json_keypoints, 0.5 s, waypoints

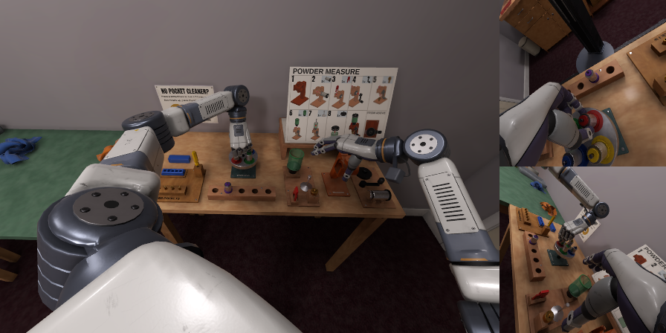R 578 149 1055, -1 34 -94, -1 94 34, 96, tips 15 -12 123, 21 106 124, 4 106 125, -13 107 122, -28 104 102. L 506 481 941, 13 15 -98, 64 75 20, 11, tips 16 -28 124, 15 -64 125, 7 -45 62, -10 -43 55, -22 -42 51. Base. Head 42 47. Camera 110 53 1484, 51 46 -73, 67 -74 0
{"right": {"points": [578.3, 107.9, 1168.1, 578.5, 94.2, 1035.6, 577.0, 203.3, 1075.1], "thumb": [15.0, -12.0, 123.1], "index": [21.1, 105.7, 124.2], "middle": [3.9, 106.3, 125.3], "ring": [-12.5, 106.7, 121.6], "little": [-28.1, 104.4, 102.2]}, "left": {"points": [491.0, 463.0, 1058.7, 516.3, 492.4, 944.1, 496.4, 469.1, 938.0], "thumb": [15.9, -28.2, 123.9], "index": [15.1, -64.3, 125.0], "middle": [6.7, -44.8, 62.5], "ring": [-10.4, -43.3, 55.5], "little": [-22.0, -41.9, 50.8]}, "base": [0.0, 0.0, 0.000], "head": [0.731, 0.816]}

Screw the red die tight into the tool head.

{"right": {"points": [577.8, 107.6, 1168.5, 577.9, 94.0, 1035.9, 576.5, 203.0, 1075.5]}, "left": {"points": [484.3, 471.6, 1059.7, 514.7, 485.3, 944.0, 496.9, 477.1, 940.1], "thumb": [17.1, -43.9, 119.4], "index": [18.0, -47.7, 119.6], "middle": [6.7, -44.8, 62.4], "ring": [-10.6, -43.7, 55.2], "little": [-21.4, -41.2, 51.0]}, "base": [-0.1, 0.1, 0.000], "head": [0.729, 0.816]}
